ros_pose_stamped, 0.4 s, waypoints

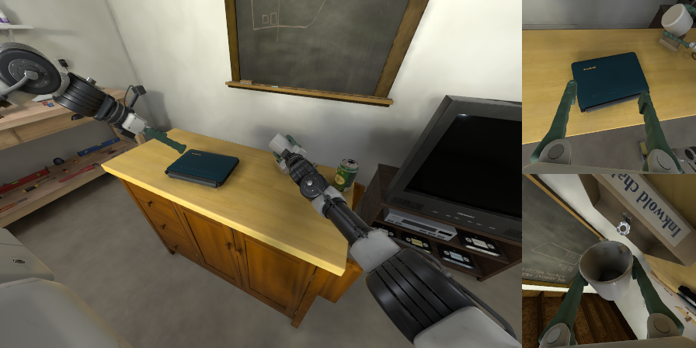R 873 242 87, 81 57 -16, -47 44 -77, 77. L 586 571 173, 62 -16 -77, -26 -97 0, 124. Camera 222 36 479, 70 34 -63, 44 -90 0
right_pose: {position: {x: 0.8733, y: 0.2421, z: 0.0870}, orientation: {x: -0.521, y: 0.557, z: -0.089, w: 0.641}}
right_gripper: {position: 0.0773}
left_pose: {position: {x: 0.5859, y: 0.5712, z: 0.1729}, orientation: {x: 0.931, y: -0.122, z: 0.340, w: 0.043}}
left_gripper: {position: 0.1236}

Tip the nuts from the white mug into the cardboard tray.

right_pose: {position: {x: 0.8743, y: 0.2391, z: 0.0859}, orientation: {x: -0.499, y: 0.580, z: -0.072, w: 0.640}}
right_gripper: {position: 0.0560}
left_pose: {position: {x: 0.5854, y: 0.5717, z: 0.1727}, orientation: {x: 0.931, y: -0.122, z: 0.340, w: 0.044}}
